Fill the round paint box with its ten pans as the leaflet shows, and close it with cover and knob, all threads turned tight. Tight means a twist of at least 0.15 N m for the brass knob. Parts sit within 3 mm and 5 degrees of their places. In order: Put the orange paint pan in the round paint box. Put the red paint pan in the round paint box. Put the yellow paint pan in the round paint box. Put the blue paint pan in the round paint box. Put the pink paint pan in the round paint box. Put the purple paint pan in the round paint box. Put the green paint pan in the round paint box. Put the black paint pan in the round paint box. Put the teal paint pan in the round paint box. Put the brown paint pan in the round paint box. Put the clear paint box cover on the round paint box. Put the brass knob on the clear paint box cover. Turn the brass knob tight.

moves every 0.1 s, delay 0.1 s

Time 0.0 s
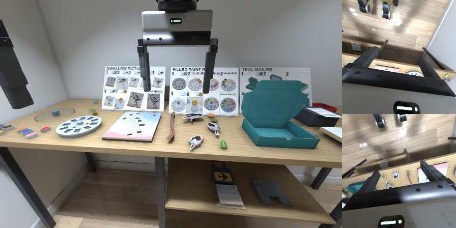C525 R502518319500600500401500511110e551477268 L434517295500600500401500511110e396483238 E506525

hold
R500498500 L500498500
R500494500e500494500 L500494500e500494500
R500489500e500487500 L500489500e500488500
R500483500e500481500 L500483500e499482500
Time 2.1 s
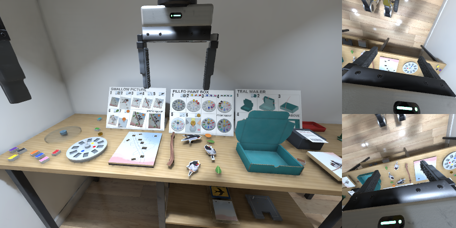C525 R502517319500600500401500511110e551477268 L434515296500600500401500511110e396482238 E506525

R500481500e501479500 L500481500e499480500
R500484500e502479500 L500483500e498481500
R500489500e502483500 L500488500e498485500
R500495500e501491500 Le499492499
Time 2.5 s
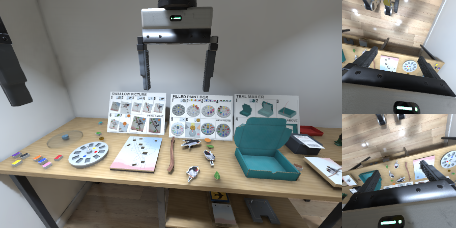C525 R502518319500600500401500511110e551477268 L434517296500600500401500511110e396483238 E506525

hold
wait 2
R500499500
E501501
E514513
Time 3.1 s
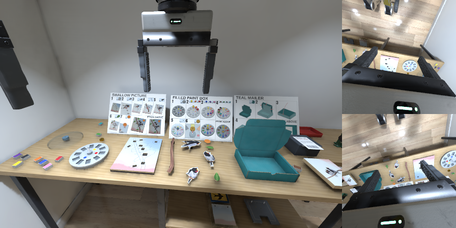C525 R503518319500600500401500511110e551477268 L434517296500600500401500511110e396483238 E506525

E538535
E563558
E572567
E559554
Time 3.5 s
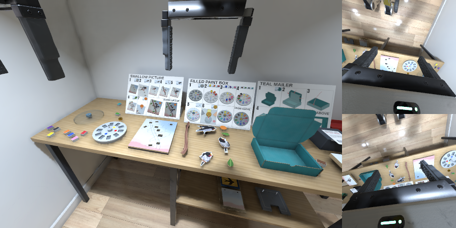C536 R521514318500600500405500531110e558473258 L449513309500600500405500531110e400478260 E518536

hold
hold
hold
hold
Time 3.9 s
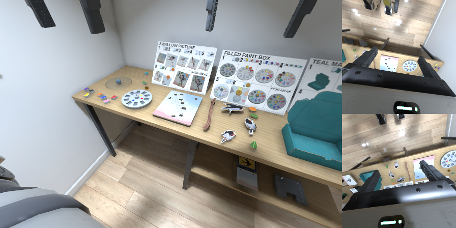C542 R531512316500600500409500542110e561471252 L459511315500600500409500542110e404476273 E525542

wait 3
B500500503
B500500510
B500500520
B500500530
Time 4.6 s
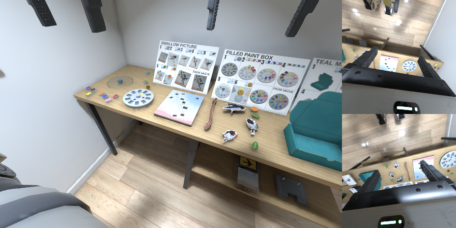C542 R531512316500600500409500542110e561471252 L459511315500600500409500542110e404476272 E525542

L499500500 B500500540
R499500500 B500500549
B500500557
L499500499 B500500564
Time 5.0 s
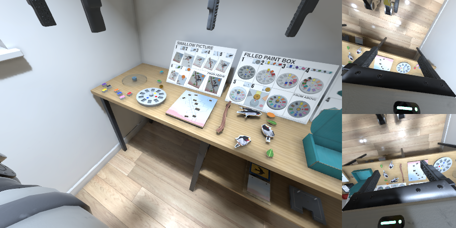C542 R531512316500600500409500542110e560471253 L459511315500600500409500542110e403476271 E525542

B500500570
B500500574
R499500501 B500500578
B500500581
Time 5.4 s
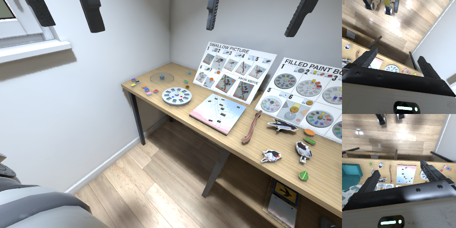C542 R531512316500600500409500542110e560471254 L459511315500600500409500542110e402476270 E525542

B500500582
B500500581
B500500580
B500500577
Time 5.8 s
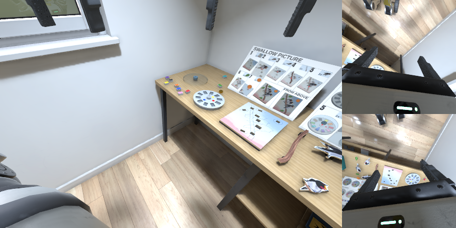C542 R531512316500600500409500542110e560471254 L459511315500600500409500542110e403476270 E525542

B500500573
B500500568
B500500561
R501500499 B500500554
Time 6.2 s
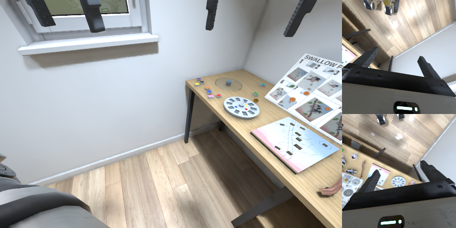C542 R531512316500600500409500542110e560471253 L459511315500600500409500542110e403477271 E525542

B500500546
B500500537
B500500527
R501500500 L501500501 B500500516
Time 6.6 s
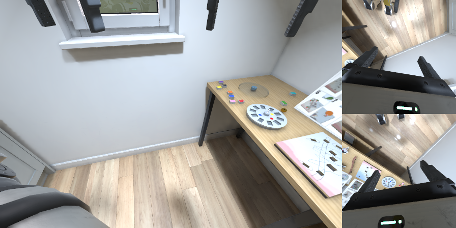C542 R531512316500600500409500542110e561471252 L459511315500600500409500542110e404476272 E525542

B500500507
B504500501
B512500499
R501500501 L501500501 B521500500
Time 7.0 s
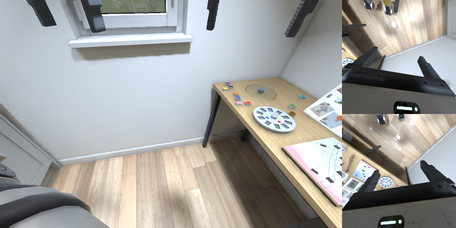C542 R531512316500600500409500542110e562471253 L459511315500600500409500542110e405476274 E525542

B530500500
B537500500
B545500500
B551500500
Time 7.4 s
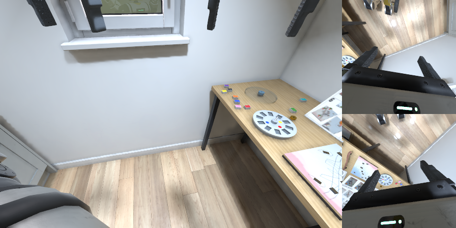C542 R531512316500600500409500542110e562471254 L459511315500600500409500542110e406476275 E525542

B557500500
B562500500
B566500500
B569500499
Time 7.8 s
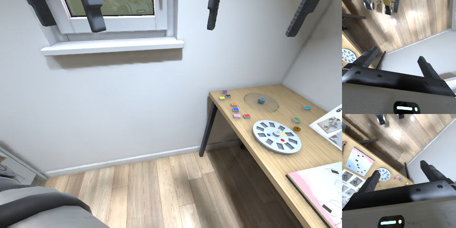C542 R531512316500600500409500542110e563471255 L459511315500600500409500542110e406476276 E525542

B571500499
B571500500
B571500500
B570500500
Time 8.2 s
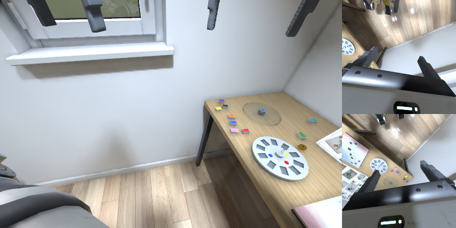C542 R531512316500600500409500542110e563471255 L459511315500600500409500542110e406476276 E525542

B568500500
B565500500
B561500499
B555500499
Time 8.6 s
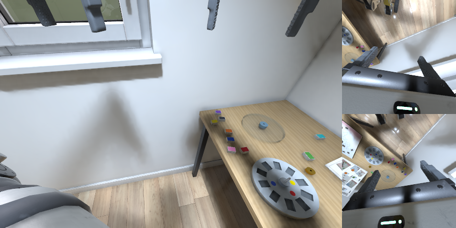C542 R531512316500600500409500542110e562471254 L459511315500600500409500542110e406476276 E525542

B549500500
B542500500
B535500500
B527500500
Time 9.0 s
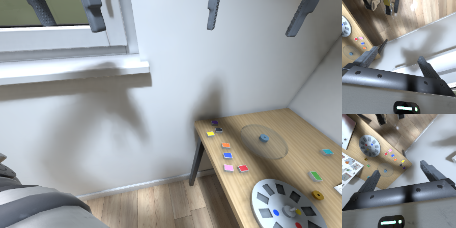C542 R531512316500600500409500542110e562471253 L459511315500600500409500542110e405476274 E525542

B519500500
B510500500
B503500498
B499500492
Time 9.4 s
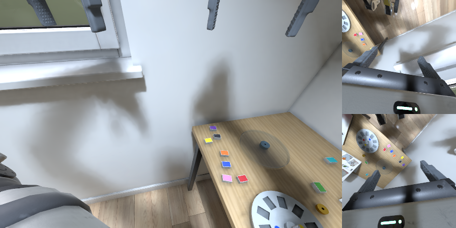C542 R531512316500600500409500542110e561471251 L459511315500600500409500542110e404476273 E525542

B498500484
B498500475
B498500467
R501500500 L501500500 B497500459
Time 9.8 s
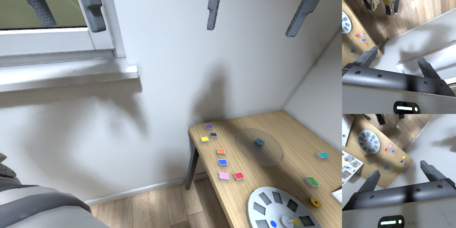C542 R531512316500600500409500542110e562471250 L459511315500600500409500542110e405476274 E525542

B496500451
B495500444
B495500438
B495501433
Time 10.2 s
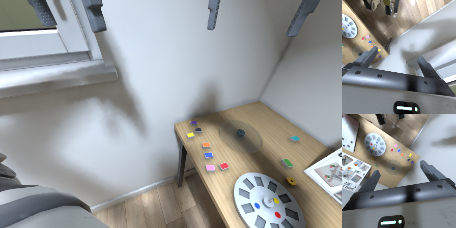C542 R532512316500600500409500542110e562471250 L459511315500600500409500542110e406476275 E525542

B495501428
R500500500 B494500424
L501500500 B493500420
R501500499 B493500418
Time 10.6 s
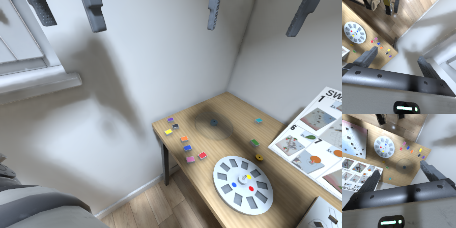C542 R532512316500600500409500542110e562471249 L459511315500600500409500542110e406476275 E525542

B493501416
B493501416
B493501416
B494500418
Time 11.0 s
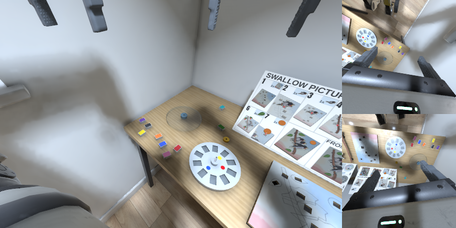C542 R532512316500600500409500542110e562471249 L459511315500600500409500542110e406476275 E525542

B494500420
B494501423
B494501426
L499500500 B494500431
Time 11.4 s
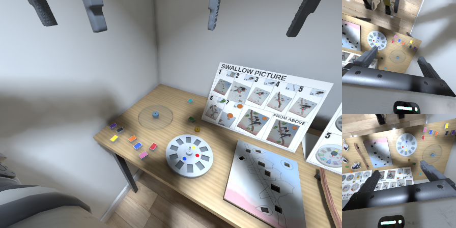C542 R532512316500600500409500542110e562471249 L459511315500600500409500542110e406476275 E525542

B495500437
B495500443
L499500500 B496500450
B497500457
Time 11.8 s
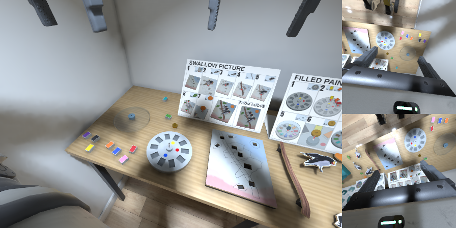C542 R532512316500600500409500542110e562471250 L459511315500600500409500542110e405476274 E525542

B497500465
R499500501 B498500473
B499500481
L499500500 B499500490
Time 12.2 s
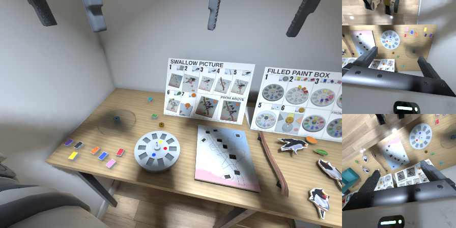C542 R532512316500600500409500542110e561471251 L459511315500600500409500542110e405476274 E525542

L499500500
hold
hold
hold
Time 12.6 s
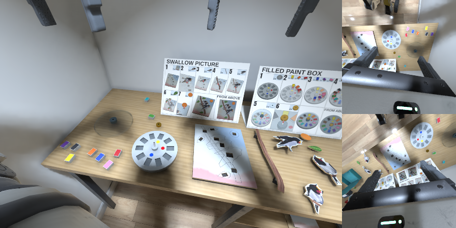C542 R531512316500600500409500542110e561471252 L459511315500600500409500542110e404476273 E525542

L495512502500499500460
L488526503500497500460
L481541505500495500460
L477551507500494500460e474530504
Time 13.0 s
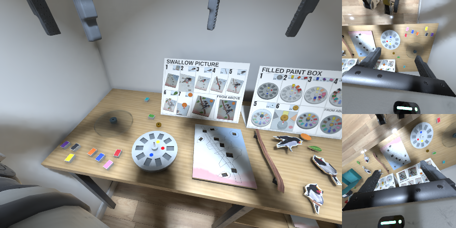C542 R531512316500600500409500542110e561471252 L456518316500600500408500539070e398482274 E525542

L475557508500494500500e473535504
L474558507500493500500e473540504
L474558507500493500500e475542503
L475559507500493500500e480536497
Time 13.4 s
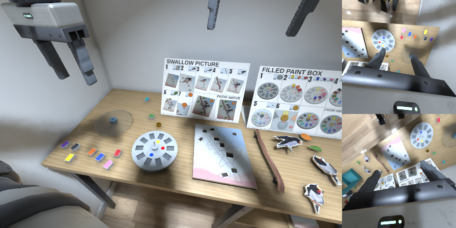C542 R531512316500600500409500542110e561471252 L445542319501600500405501530059e387499275 E525542

L475559508500494501500e486523491
L474558507500494501500e493509488
L473558507501493501500
L473559508501493501500
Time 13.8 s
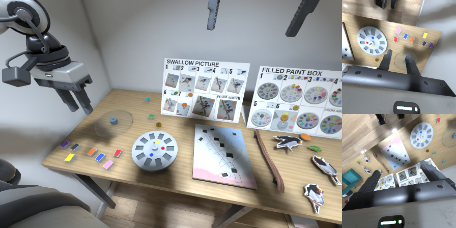C542 R531512316500600500409500542110e561471252 L434568322500600499402501521037e383505272 E525542

L473559508500493500500
L473559507500493500500
L473559507500493501500
L475558507501493501500
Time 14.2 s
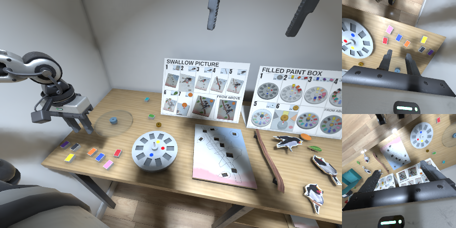C542 R531512316500600500409500542110e561471252 L423593325501600499401501511037e383508275 E525542

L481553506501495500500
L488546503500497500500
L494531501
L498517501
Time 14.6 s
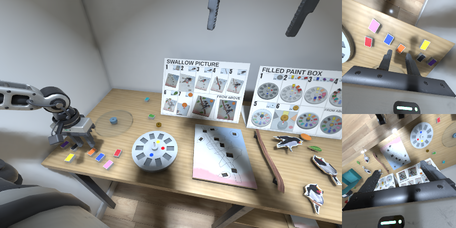C542 R531512316500600500409500542110e561471251 L417615327501600499400501505037e383516282 E525542

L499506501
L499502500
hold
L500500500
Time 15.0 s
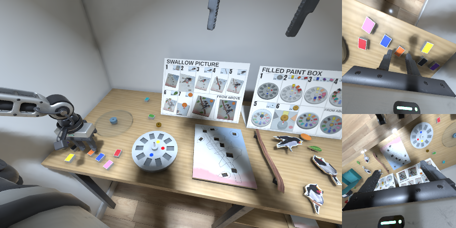C542 R531512316500600500409500542110e561471252 L416617327500600500400500505037e383517282 E525542

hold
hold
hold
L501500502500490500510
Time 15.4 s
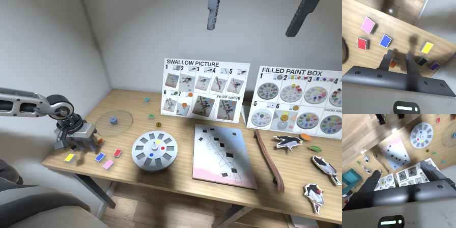C542 R531512316500600500409500542110e561471252 L416617327500600500400500505037e383517282 E525542

L501500505500479500500
L501499508500469500500
L502499509500462500500
L502500509500459500500
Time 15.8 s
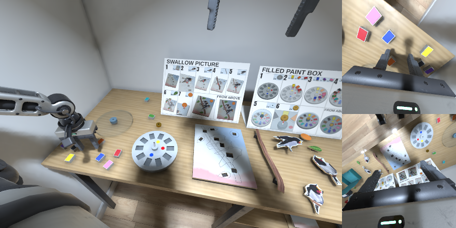C542 R531512316500600500409500542110e561471252 L417617330500600500404500471047e383519283 E525542

L501500509500459501500
L502500509500461501500
L502500509501463500500
L501499507501471500500
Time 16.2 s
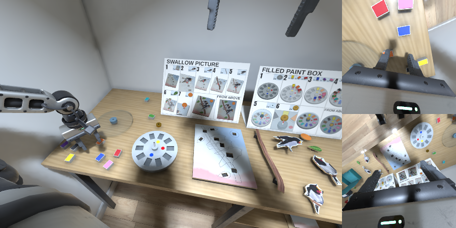C542 R531512316500600500409500542110e561471252 L417617333500600500437499422047e383522285 E525542

L501500504500481500500
L501501502500490500500
L500503501
hold
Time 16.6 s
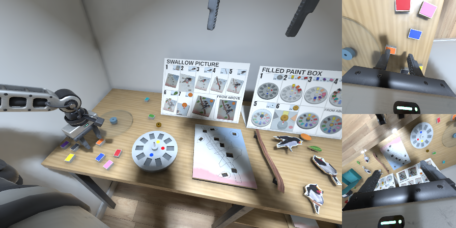C542 R531512316500600500409500542110e561471252 L418617335500600500458500409047e383523286 E525542

hold
hold
L500500501500492500490
L501500502500483500500
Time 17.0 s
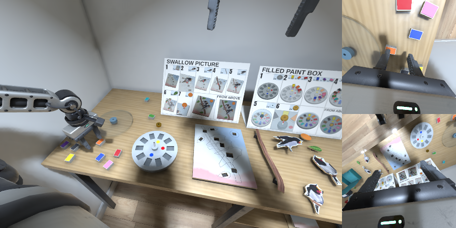C542 R531512316500600500409500542110e561471252 L418618335500600500459500409047e383523286 E525542

L501499504500473500500
L501499505500467500500
L502499505500463500500
L502500505500462500500
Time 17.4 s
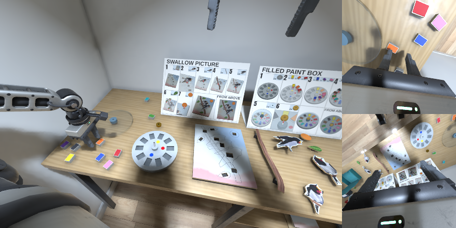C542 R531512316500600500409500542110e561471252 L418618337500600500500500400037e383525287 E525542

L502499505500462500500
L502499505500462500500
L502499505500462500500
L501500506501462500500
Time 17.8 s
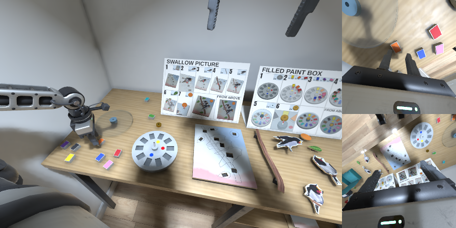C542 R531512316500600500409500542110e561471252 L419617339500600500553500415037e384527288 E525542

L501500505501465500500
L501500504500469500500
L501500503500477500500
L501500502500485500500
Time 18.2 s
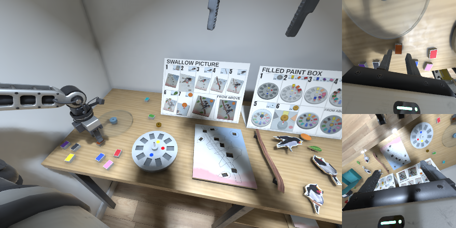C542 R531512316500600500409500542110e561471252 L419617341500600500587500450037e384528288 E525542

L501501501500493500500
L500502500
hold
hold
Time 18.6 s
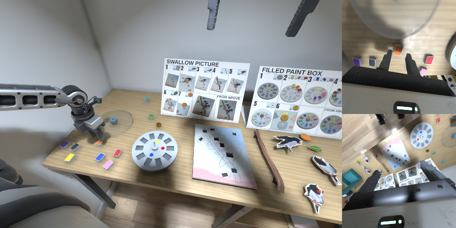C542 R531512316500600500409500542110e561471252 L420618341500600500591500459037e384529289 E525542

hold
L499506501500500500497
L498512501
L499515501
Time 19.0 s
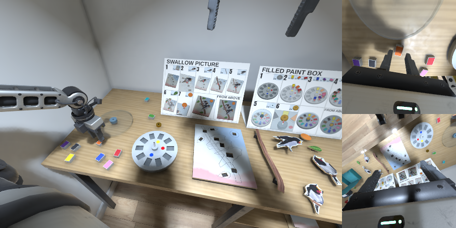C542 R531512316500600500409500542110e561471252 L419620342500600500591500459034e384530289 E525542

L500514500
L500511500
L500508500
L500504500
